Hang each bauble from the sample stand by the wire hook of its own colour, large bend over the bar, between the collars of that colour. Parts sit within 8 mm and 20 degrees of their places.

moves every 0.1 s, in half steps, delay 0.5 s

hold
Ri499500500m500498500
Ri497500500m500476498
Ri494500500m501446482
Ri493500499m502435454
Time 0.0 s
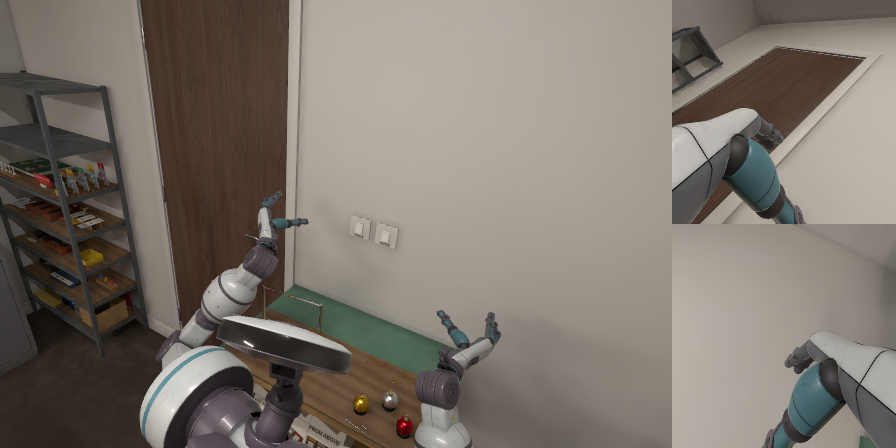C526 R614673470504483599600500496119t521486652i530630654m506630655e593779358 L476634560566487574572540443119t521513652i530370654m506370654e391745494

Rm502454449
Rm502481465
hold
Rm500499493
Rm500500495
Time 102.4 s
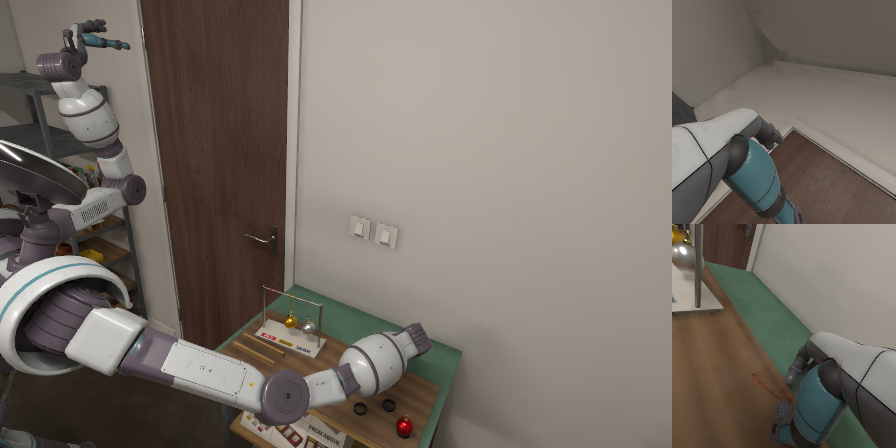C526 R567749497491600501491498600016t524532633i525584635m509555593e487690408 L317506609560488579575541449119t521514652i530370654m506370654e318636582

hold
R500502500
R500504500
R500506500
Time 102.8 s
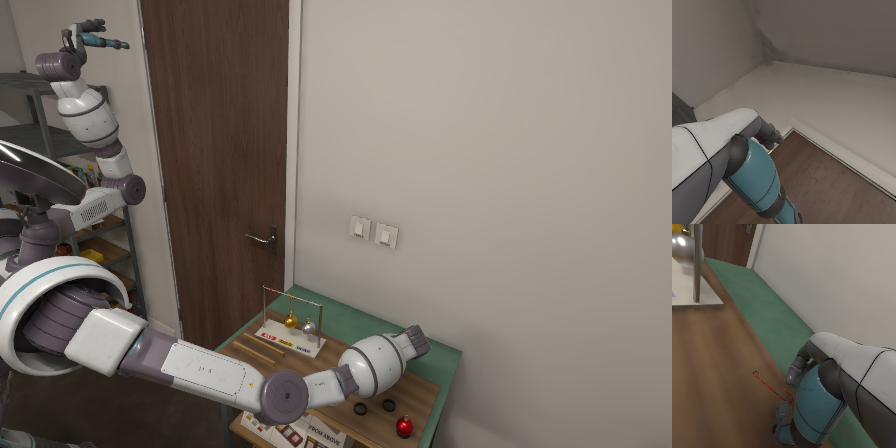C526 R567751497492600501492498600016t524532633i525584635m509555593e487690408 L317506608560488579575541449119t521514652i530370654m506370654e318636582

R500508500
hold
hold
R500508500
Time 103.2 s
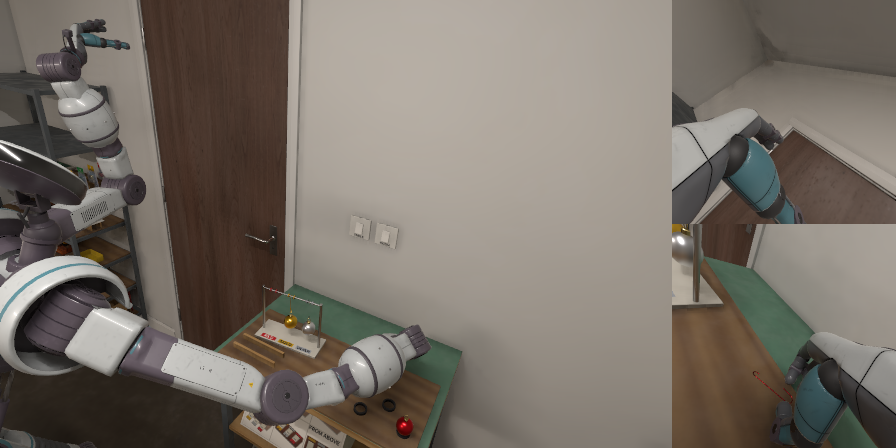C526 R567751497492600501492498600016t524532633i525584635m509555593e487690409 L317506608560488579575541449119t521514652i530370654m506370654e318636582

Rt500500501
hold
hold
Rt500503501i500497501
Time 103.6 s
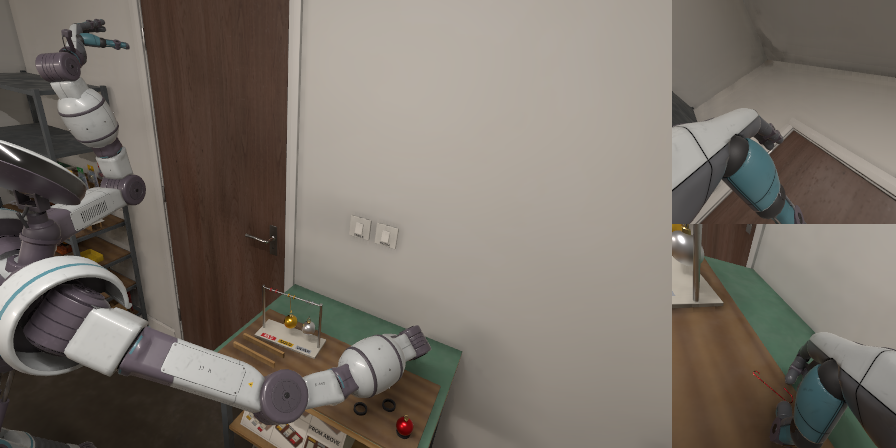C526 R567752497492600501492498600016t524533633i526584635m509555593e487690409 L317506608560488579575541449119t521514652i530370654m506370654e318636582

Rt500505500i500495500
hold
Ri500495500
R500508500i500496501
R500510500t500501501i500496501
Rt500502501i500496501
Rt500503501i500496501
Rt500504500i500495500
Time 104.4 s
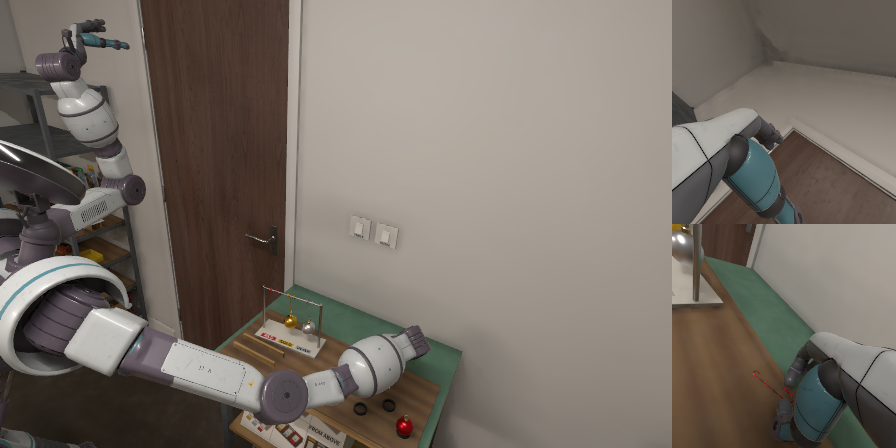C526 R567752497492600501492498600010t524536633i526580635m509555593e487690409 L317506608560488579575541449119t521514652i530370654m506370654e318636582

Rt500504500i500495500
R500508500t500503500i500495500
Rt500499500i500500501
R501510497t500501499i500499499m500499498
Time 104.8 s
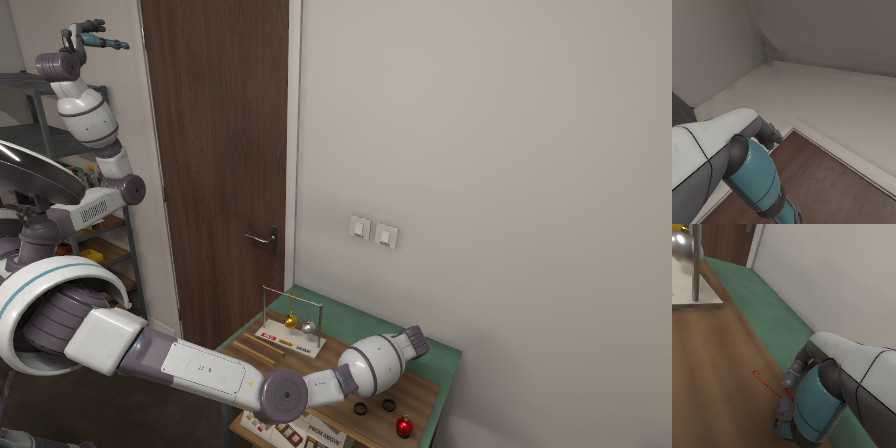C526 R567752497492600501492498600005t524538633i527574635m509555593e487690409 L317506608560488579576541449119t521514652i530370654m506370654e318636582

Rt501502499m500499496
Rt501503499i501497499
Rm500500496
Rm500500496
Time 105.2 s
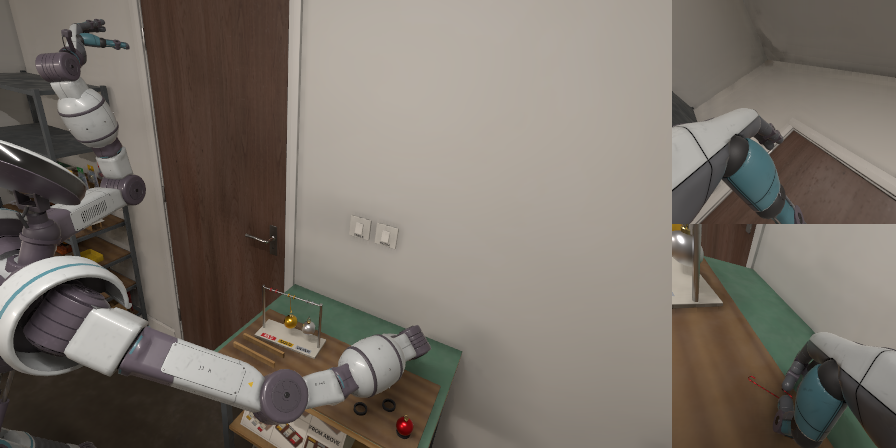C526 R567751497492600501492498600001t524541633i527570635m509555593e487690409 L317506608560488579575541449119t521514652i530370654m506370654e318636582

hold
Rt500503500m500500496
hold
hold
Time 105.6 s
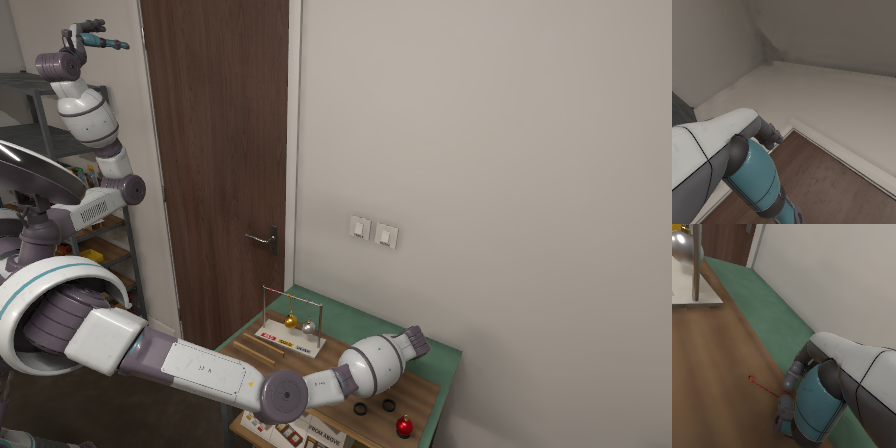C526 R567752497492600502492498600000t524541632i528570635m509554588e487691409 L317506608560488579575541449119t521514652i530370654m506370654e318636582

R501482497i500497499m500501499
R498462489499496498500
R497450466497486492500
R491456441497476488500
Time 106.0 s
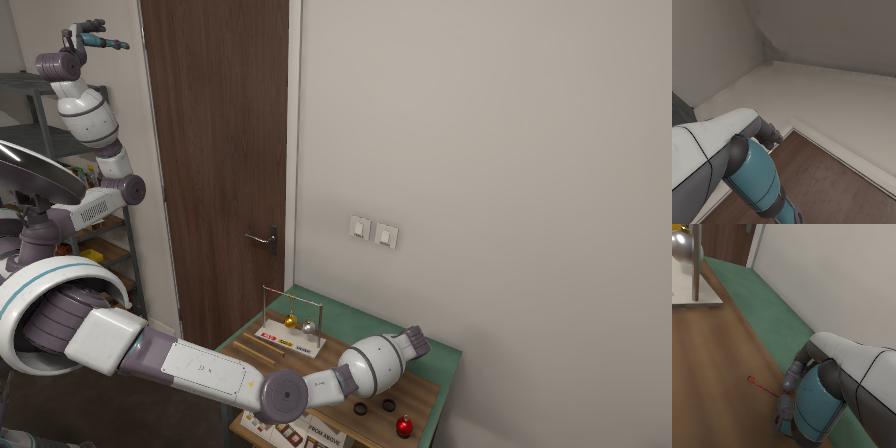C526 R567752497492600502492498600000t524542632i528570635m509554584e487691409 L317506608560488579575541449119t521514652i530370654m506370654e318636582

R493460428497470485500
R495466428498468482500
R499470431496468483500
R501472434496468483500
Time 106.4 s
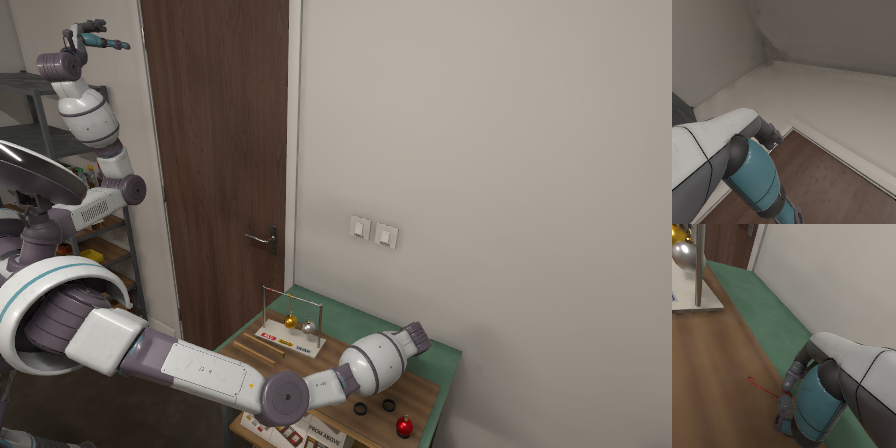C526 R567745494495600500487499599000t524542633i527570635m509555582e487689404 L318506608560488579575541449119t521514652i530370654m506370654e318636582

R505472436496468483500
R507476435494468484500
R510476436494470484500
R514478438496470483500
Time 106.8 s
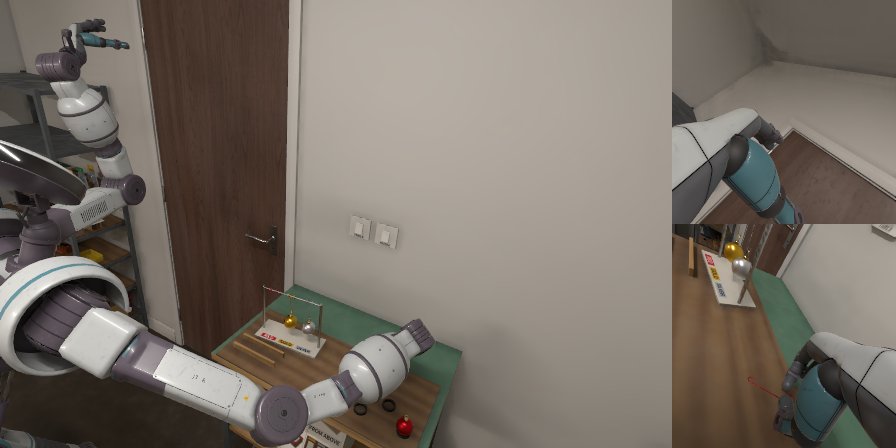C526 R566738480508600498466504594000t524542633i527570635m509555582e488686390 L317506608560488579575541449119t521514652i530370654m506370654e318636582

R517478436496470483500
R520480433496468483500e499468460
R526478427496468483500e503462462
R531480424494470484500
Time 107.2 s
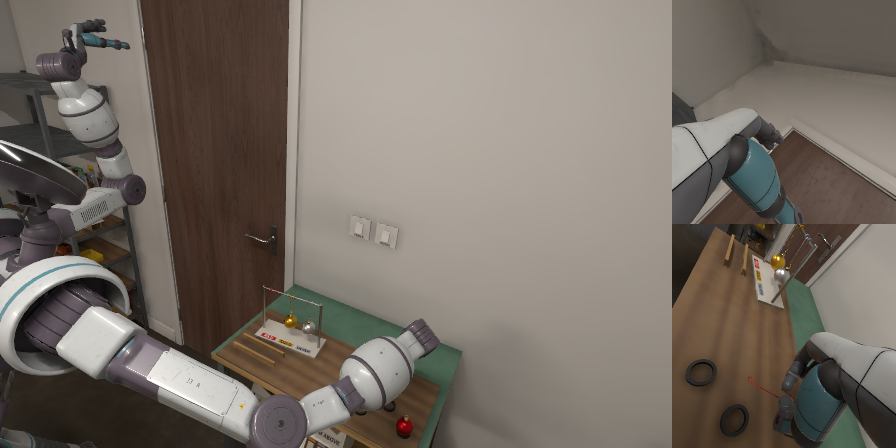C526 R568733468520598498449512585000t524542633i527570635m509555582e488682383 L317506608560488579575541449119t521514652i530370654m506370654e318636582

R543484428496472486500
R555492439496474486500
R558504461498482489500
R549512484498490494500
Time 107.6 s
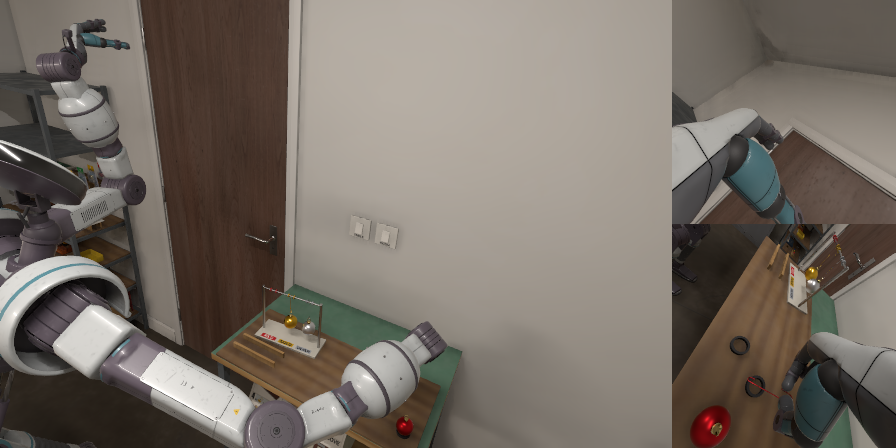C526 R572728455532595502433521571000t524542633i527570635m509555582e488676374 L317506608560488579575541449119t521514652i530370654m506370654e318636582

R528510498498496497500
R508504502
hold
hold
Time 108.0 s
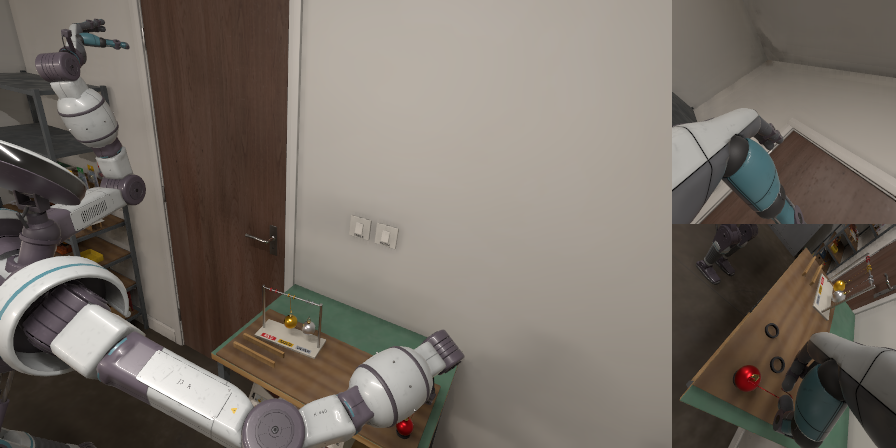C526 R582725441541591508423530556000t524542633i527570635m509555582e489671370 L317506608560488579575541449119t521514652i530370654m506370654e318636582

R483514507499504498500
R467526515502506499500
R460526520
R466514518
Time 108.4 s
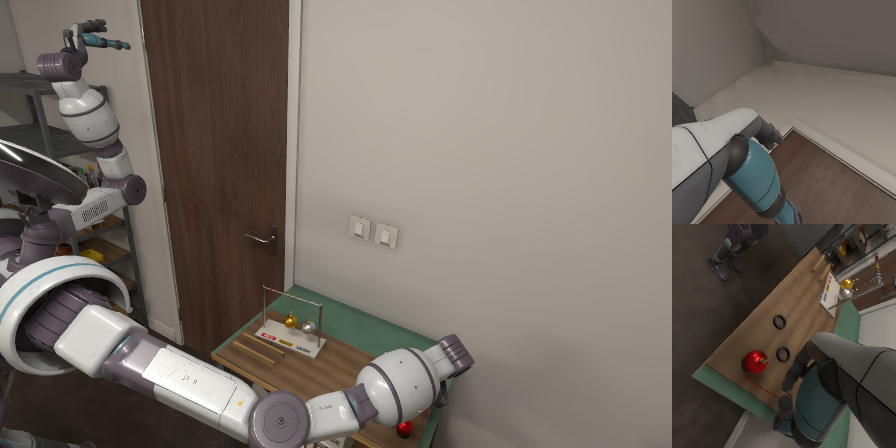C526 R587726440543590509422532553000t524542633i527570635m509555582e490671376 L317506608560488579575541449119t521514652i530370654m506370654e318636582

R477506513
R488504508
R498502504
R501502504
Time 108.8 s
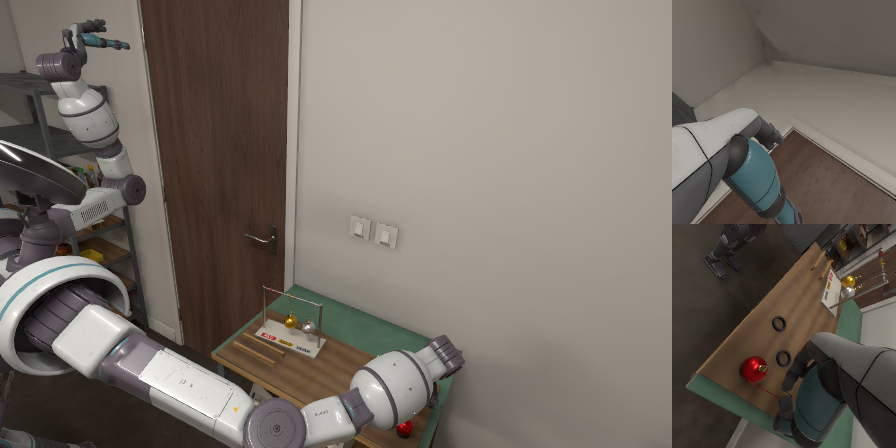C526 R582730442544590507424533556000t524542633i527570635m509555582e488673370 L317506608560488579575541449119t521514652i530370654m506370654e318636582

R504500507
R507498510
R505496511
R503496512
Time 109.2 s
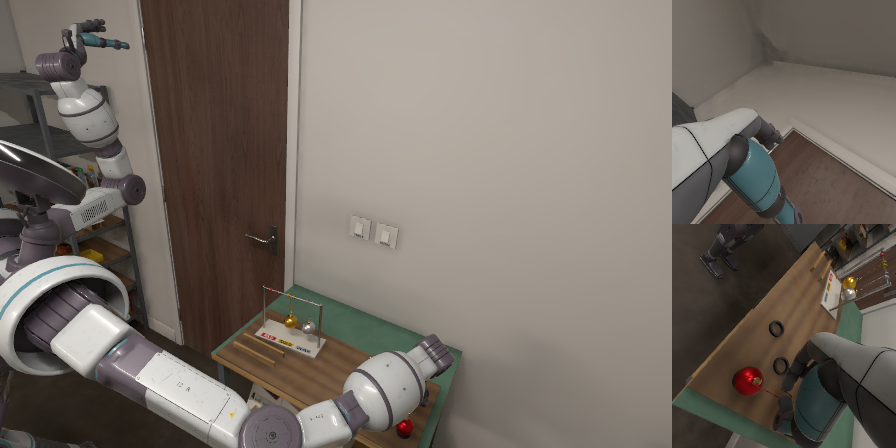C526 R579731444543590508423532556000t524542633i527570635m509555582e487673368 L317506608560488579575541449119t521514652i530370654m506370654e318636582

R502494506502504492500
R499488503503506486500
R496482498506506484500
R494478494509506482500e486464437
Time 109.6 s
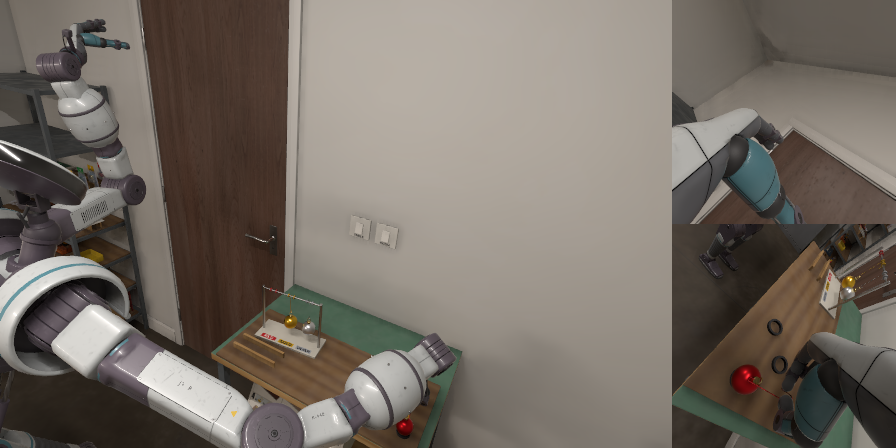C526 R580730446543590508423532556000t524542633i527570635m509555582e488674371 L317506608560488579575541449119t521514652i530370654m506370654e318636582

R496472491513506477500e484432419
R496464491517508474500e482398413
R494460492517508474500e484366422
R491460494518508476500
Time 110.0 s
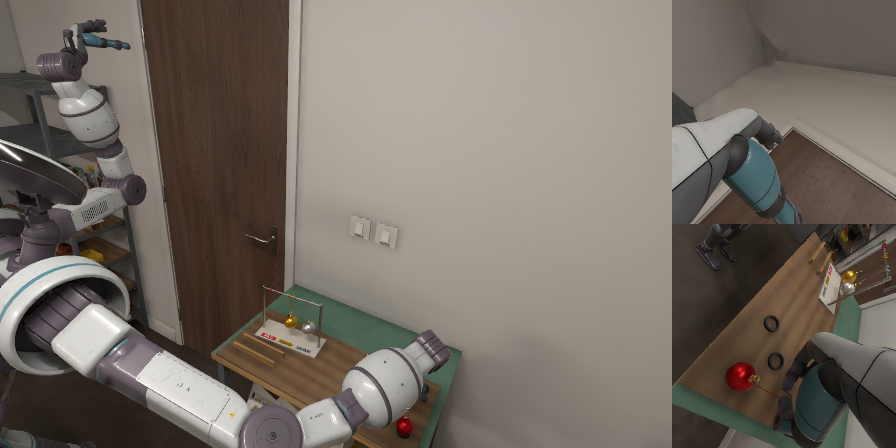C526 R580729447549587508427536558000t524542633i527570635m509555582e487673368 L317506608560488579575541449119t521514652i530370654m506370654e318636582

R492466496517508479500e489334469
R495468496517508479500e488352486
R496474493512508482500
R498484494508504490500
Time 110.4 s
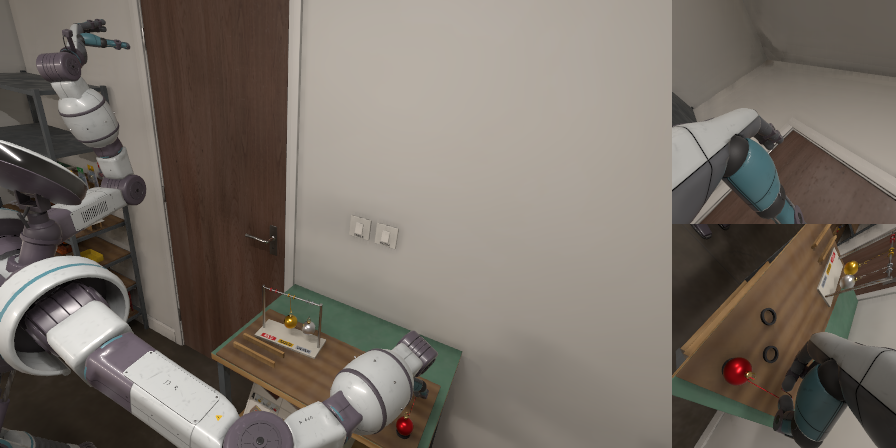C526 R580722446563577511437542566000t524542633i527570635m509555582e484660353 L317506608560488579575541449119t521514652i530370654m506370654e318636582

hold
hold
hold
hold
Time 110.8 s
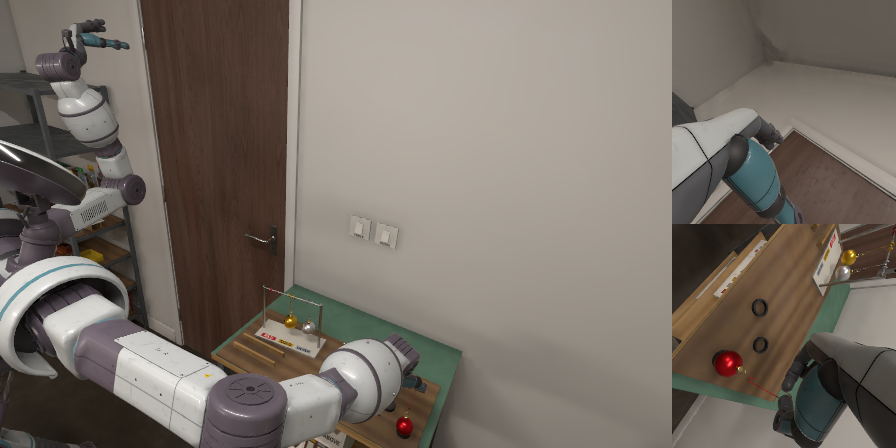C526 R579714446576563514450544575000t524542633i527570635m509555582e482624345 L317506608560488579576541449119t521514652i530370654m506370654e318636582

R503506498497498507500
R509514496493494514500
R517524493489492519500
R522526490487490521500
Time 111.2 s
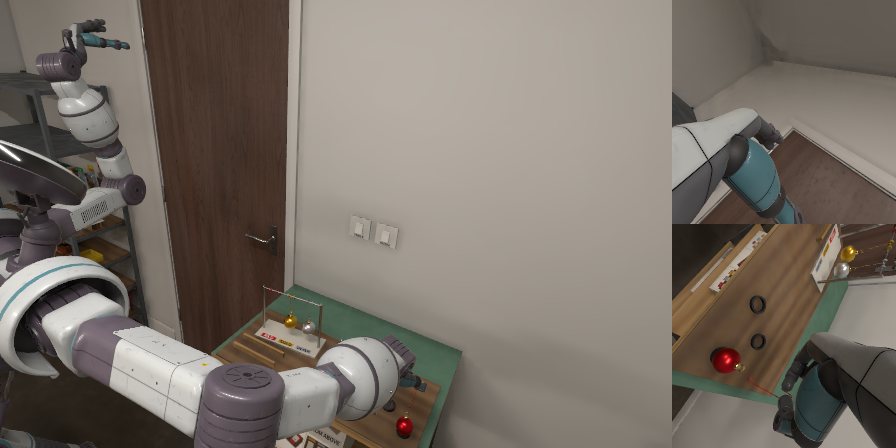C526 R579714445577562515451543576000t524542633i527570635m509555582e481622345 L317506608560488579575541449119t521514652i530370654m506370654e318636582

R521528488487490523500
R519528489487492523500e512650554
R517528493487492523500e517624575
R518526495484492523500e520596590
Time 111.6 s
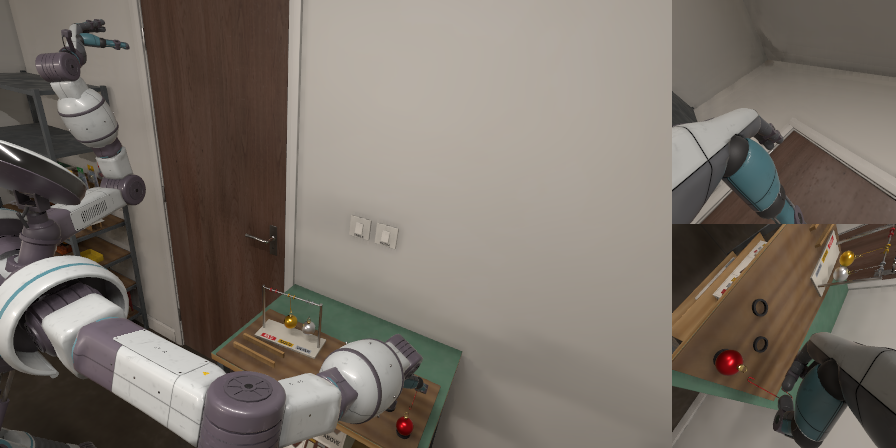C526 R579716445572567515446542573000t524542633i527570635m509555582e482628345 L317506608560488579576541449119t521514652i530370654m506370654e318636582

R519526497484492523500e525570601
R518524498485494520500e523542591
R512516499488494515500
R506506498
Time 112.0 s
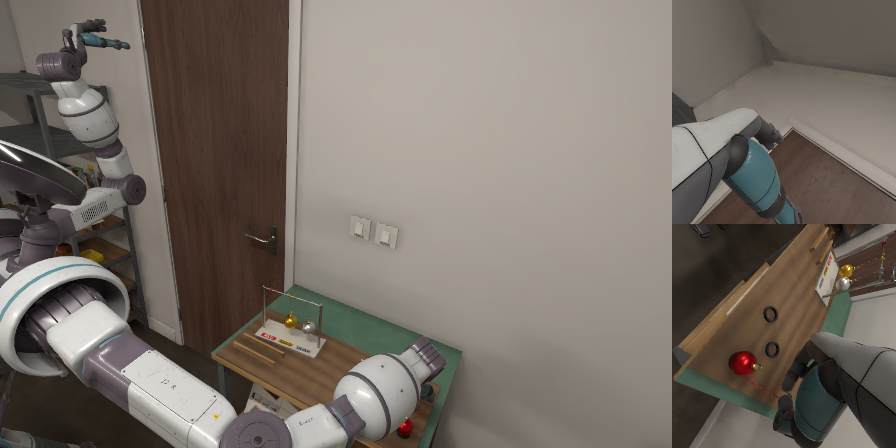C526 R583722442559579514434538565000t524542633i527570635m509555582e484657351 L318506608560488579575541449119t521514652i530370654m506370654e318636582

R502500499497500502500
hold
hold
R501506509486502504500
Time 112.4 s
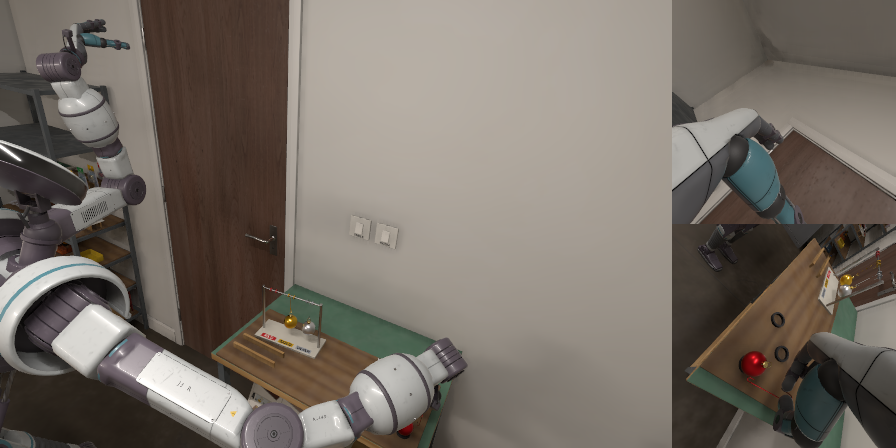C526 R586727440545589510424532557000t524542633i527570635m509555582e488673369 L317506608560488579575541449119t521514652i530370654m506370654e318636582

R499514520475502510500
R497516528471502510500
R498516526468504510500
R496514522468504510500
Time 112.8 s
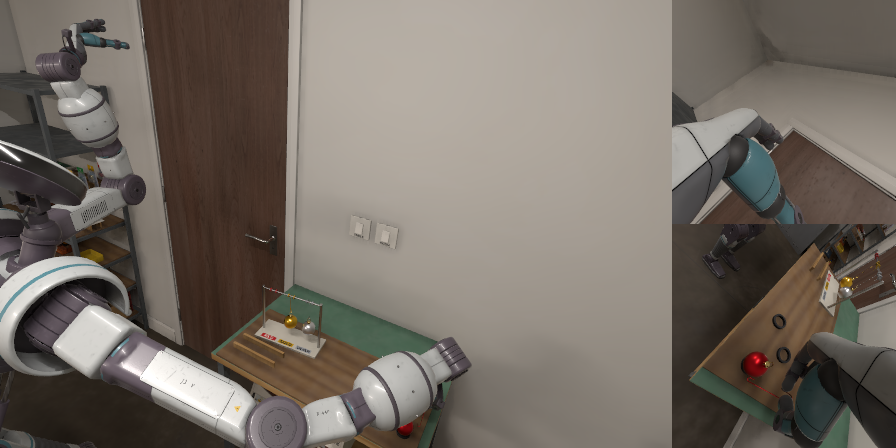C526 R587728440543590509423531555000t524542633i527570635m509555582e489673374 L317506608560488579575541449119t521514652i530370654m506370654e318636582

R493514522471502510500
R483512518480502506500
R475510517
R478508510
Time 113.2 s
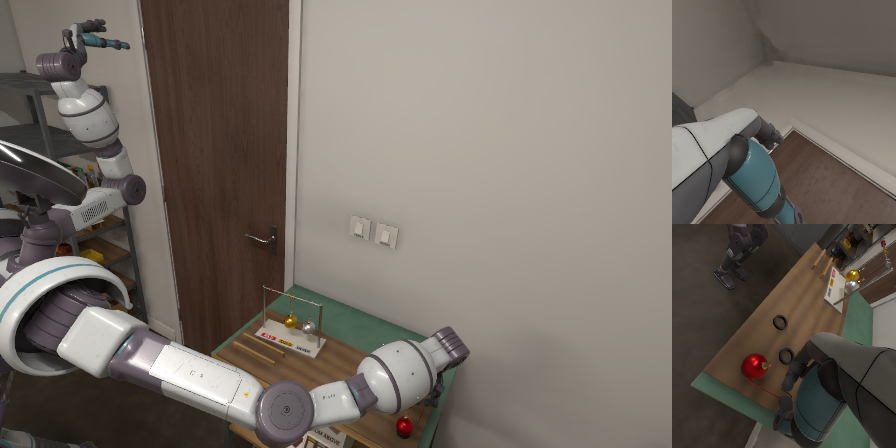C526 R586731443537593491421536550000t524542633i527570635m509555582e492673389 L317506608560488579575541449119t521514652i530370654m506370654e318636582

R487504506
R497502502
R501504504
R504504507
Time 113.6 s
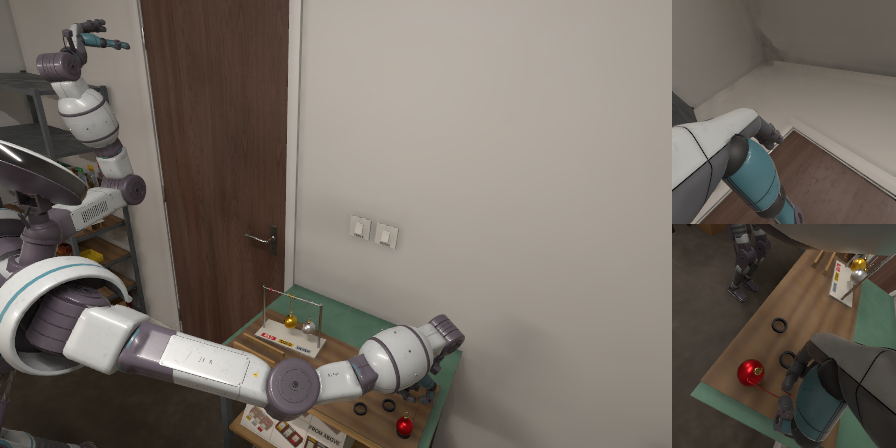C526 R583734447532592478420539546000t524542633i527570635m509555582e493674398 L317506609560488579575541449119t521514652i530370654m506370654e318636582

R505502511
R505500511
R504498509
R503494508502500492500
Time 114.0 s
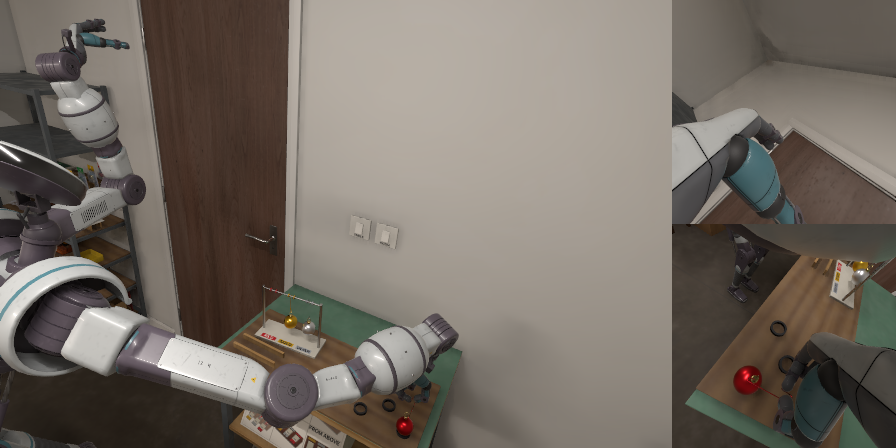C526 R581735448532592478420539546000t524542633i527570635m509555582e493675397 L317506608560488579575541449119t521514652i530370654m506370654e318636582

R500490507504500485500
R495482496512502478500
R492472488520502477500
R491468480525502476500
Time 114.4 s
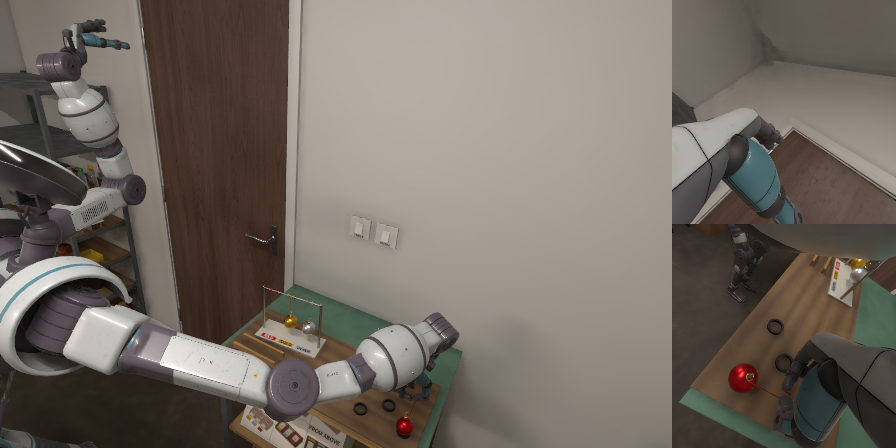C526 R582735450532592478420539546000t524542633i527570635m509555582e493674400 L317506608560488579575541449119t521514652i530370654m506370654e318636582

R491468480523502477500
R492470481523502477500e479464394
R492470484524502479500
R493470486524504479500
